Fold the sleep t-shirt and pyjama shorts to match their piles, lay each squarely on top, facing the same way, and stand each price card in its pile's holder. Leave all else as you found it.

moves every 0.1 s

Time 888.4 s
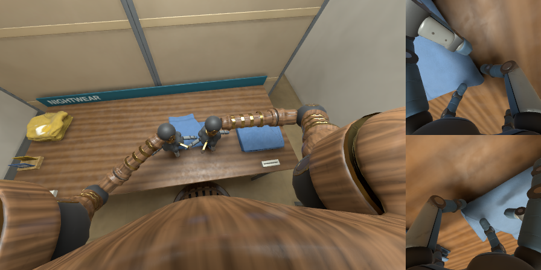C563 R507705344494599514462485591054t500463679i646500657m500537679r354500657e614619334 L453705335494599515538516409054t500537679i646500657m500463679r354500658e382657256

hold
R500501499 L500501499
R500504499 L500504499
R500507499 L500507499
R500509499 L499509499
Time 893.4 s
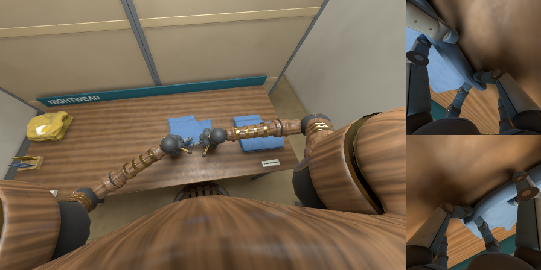C563 R504711350481592535465460585003t500487675i619500676m499510674r377500674e619624325 L451712341488592538535540415004t500511675i622500674m500488675r384500677e375653253

Ri497500501 Li494500503
Ri497500501
hold
Li496500501
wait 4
R500495500 L500496500
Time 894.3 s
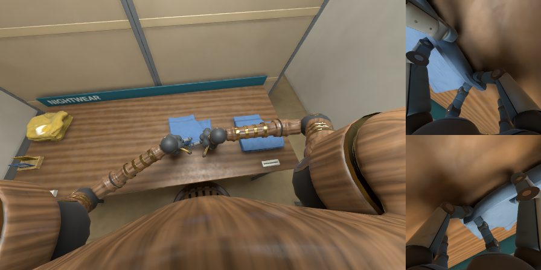C563 R504711350481592535465460585003t500487675i616500677m499510674r378500675e619624325 L451711341488592538535540415004t500511675i616500676m500488675r384500677e375653253

R500491500 L500492500
R500489500 L500489500
R499489500e500494505 L499488501
R499487501e499493507 L500487501
R499484502 L500485501
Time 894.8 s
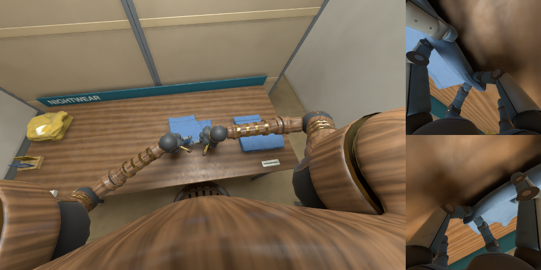C563 R504706350481592535465460585003t500487675i616500677m499510674r378500675e619622327 L451706341488592538535539415004t500511675i615500677m500488675r384500677e376654254

R499482503499500500500 L500482502499500500500r501500500
R499480503498500499500 L500480503498500500500
R498477504498500499500 L499477505498500500500
R499475506498500500500 L498475506498500500500
R499473507497500500500e500485511 L498473507497500500500
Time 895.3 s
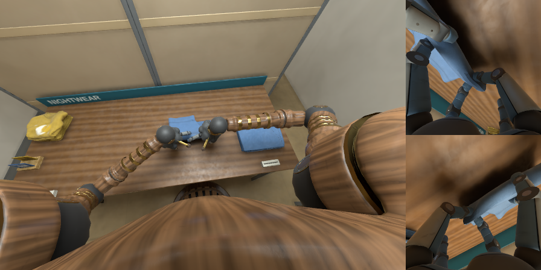C563 R504694353482593532464464586003t500487675i616500677m499510674r378500675e620617331 L451694344489593535535536414004t500511675i615500677m500488675r385500677e379655257

R499471508497500499500e498483513 L498471508497500500500
R498469510496500499500e497483514 L498469511496500500500
R497469512495500499500t500520486e496482515 L498469512495500499500
R497469514495500499500e495481515 L497470513495499499500e501489536
R497469515495500499500e495481514 L497470515495499500500e480469550
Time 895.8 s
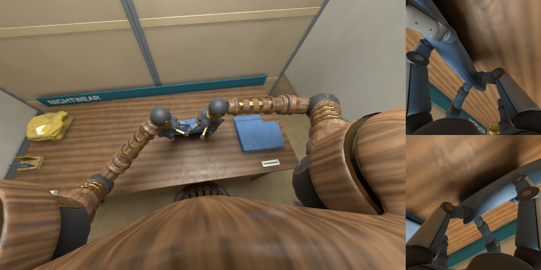C563 R503678359483596524464472589003t500487675i616500677m499510674r378500675e618607338 L449678350490596526536528411004t500512675i615500677m500488675r385500677e384654270

R497469516494500499500e494481514 L497469517495500500500e470456557
R496468517494500499500e493480515 L496468517494500499500e473452553
R497468516494501499500e492480515 L496467516494500498500e479454545
R498468514494500499500 L497467514494500498500e484457538
R498468513495500499500 L498468512495500499500e485457534
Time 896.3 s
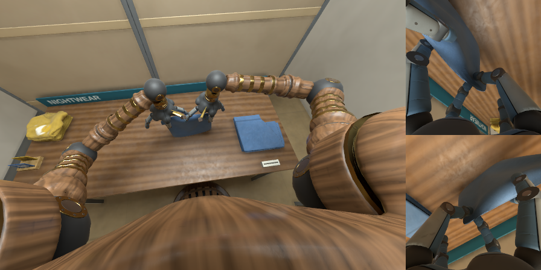C563 R501661367485598512463483591003t500487675i616500677m500510674r378500675e615596345 L448661358491599515536517408004t500512675i615500677m500488675r385500677e373630297

R498470512495500499500 L498470512495500499500e485454531
R497472510495500500500 L498472510495500498500e486455526
R498474508496500500500 L497474508496500499500e488459521
R499477506497500499500 L498477506497500499500e491463517
R499479505497500499500 L498478505497500499500e492465514
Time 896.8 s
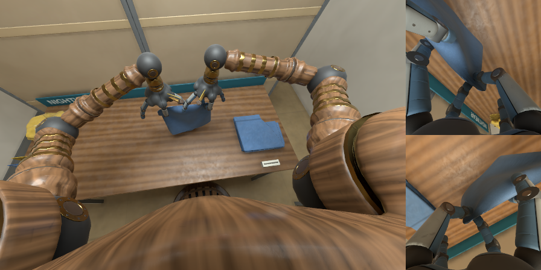C563 R500646373487599504463491593003t500486675i616500677m500509674r378500675e612587350 L447646364493600507537509407004t500512675i615500677m500489675r385500677e366607310

R499481503 L498481504498500499500e492466511
R500483502499500500500 L499483502498500499500e491467508
R500485501 L500485501e494471507
R500487501 L500487500e496477505
R500489500499500500500 L500489500e497482504
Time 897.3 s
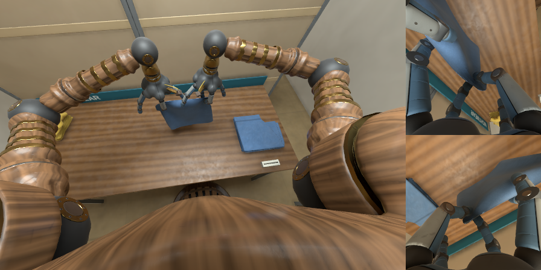C563 R500638374487599502463494593003t500486675i616500677m500509674r378500675e610582352 L447638365494600504537506407004t500512675i615500677m500489674r385500677e362590315

R500490500 L499489500e498483504
R499493499 L499492500499500500500e499489503
Le501496502
R500499499 Lt500479485m500530477
hold
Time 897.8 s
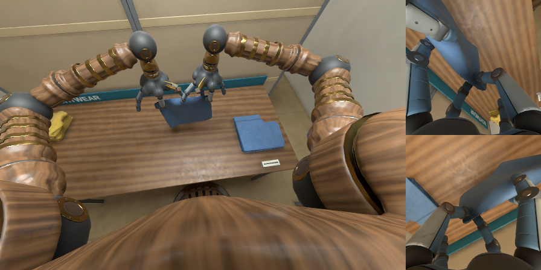C563 R500635375487599501463495593003t500486675i616500677m500509674r378500675e610581353 L447635366494600503537505407004t500512675i615500677m500489674r385500677e361585316

hold
hold
hold
hold
hold
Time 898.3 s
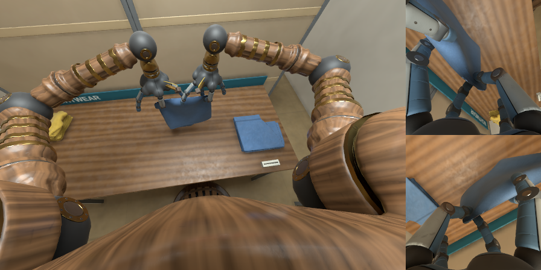C563 R500635375487599501463495593003t500486675i616500677m500509674r378500675e610581353 L447635366494600503537505407004t500512675i615500677m500489674r385500677e361585316

hold
hold
hold
hold
hold
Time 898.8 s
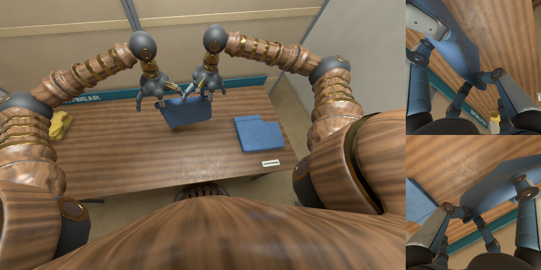C563 R500635375487599501463495593003t500486675i616500677m500509674r378500675e610581353 L447635366494600503537505407004t500512675i615500677m500489674r385500677e361585316

hold
hold
hold
hold
hold
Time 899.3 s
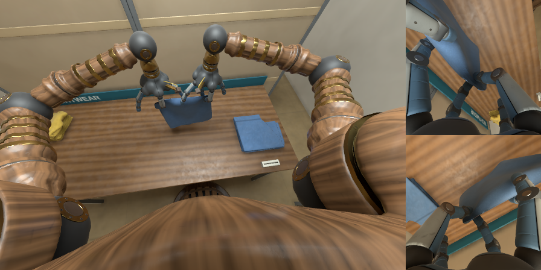C563 R500635375487599501463495593003t500486675i616500677m500509674r378500675e610581353 L447635366494600503537505407004t500512675i615500677m500489674r385500677e361585316

hold
hold
hold
hold
hold
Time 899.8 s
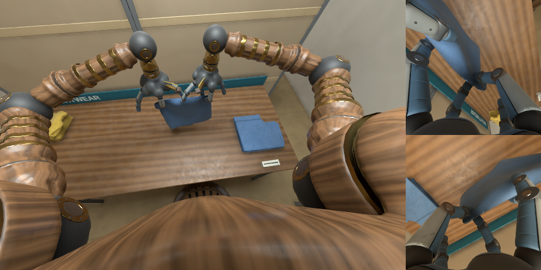C563 R500635375487599501463495593003t500486675i616500677m500509674r378500675e610581353 L447635366494600503537505407004t500512675i615500677m500489674r385500677e361585316

hold
hold
hold
hold
hold
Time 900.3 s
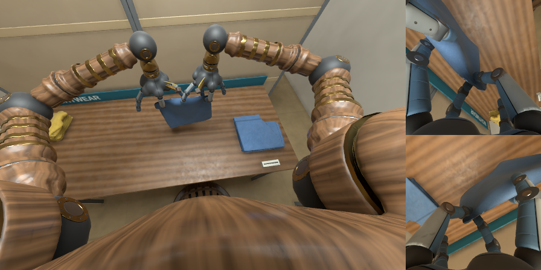C563 R500635375487599501463495593003t500486675i616500677m500509674r378500675e610581353 L447635366494600503537505407004t500512675i615500677m500489674r385500677e361585316

hold
hold
hold
hold
hold
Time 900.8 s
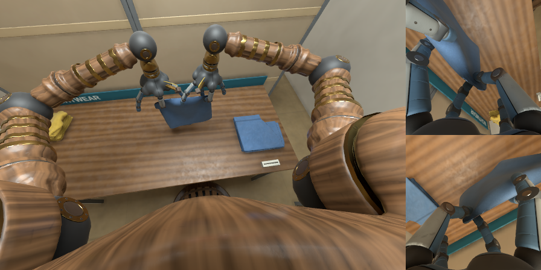C563 R500635375487599501463495593003t500486675i616500677m500509674r378500675e610581353 L447635366494600503537505407004t500512675i615500677m500489674r385500677e361585316

hold
hold
hold
hold
hold
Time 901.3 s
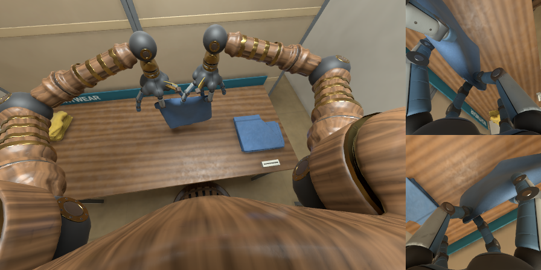C563 R500635375487599501463495593003t500486675i616500677m500509674r378500675e610581353 L447635366494600503537505407004t500512675i615500677m500489674r385500677e361585316

hold
hold
hold
hold
hold
hold
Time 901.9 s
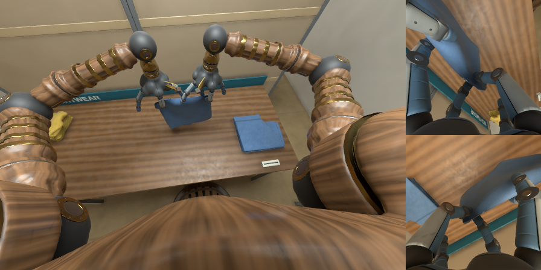C563 R500635375487599501463495593003t500486675i616500677m500509674r378500675e610581353 L447635366494600503537505407004t500512675i615500677m500489674r385500677e361585316

B500498500
B499492500
B497484500
B495476500
L505498498 B494468500
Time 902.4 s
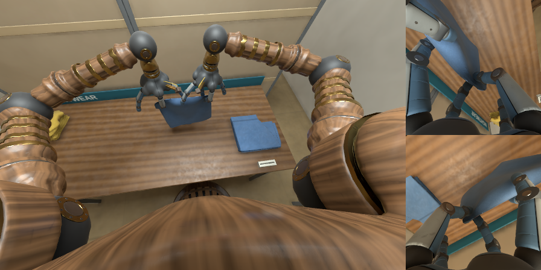C563 R501635375487599501463495593003t500486675i616500677m500509674r378500675e610581353 L448635366494600503537505407004t500512675i615500677m500489674r385500677e361585316

B493461500
B492455501
B491450501
B490445501
B490442500
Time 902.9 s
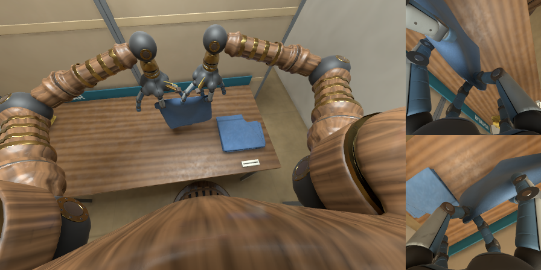C563 R500635375487599501463495593003t500486675i616500677m500509674r378500675e607581353 L447635366494600503537505407004t500512675i615500677m500489674r385500677e359585316

B489439500
B488436500
B488435500
B489435500
B489436501
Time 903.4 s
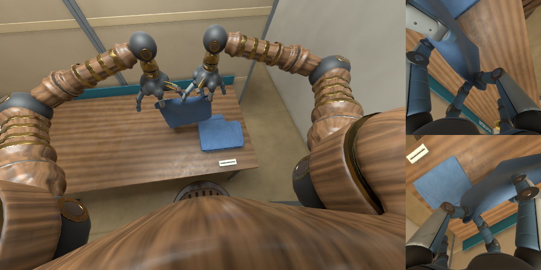C563 R500635375487599501463494593003t500486675i616500677m500509674r378500675e606581353 L447635366493600503537505407004t500512675i615500677m500489674r385500677e357585316

B489438501
B489441500
B490445500
B491449501
B492455500
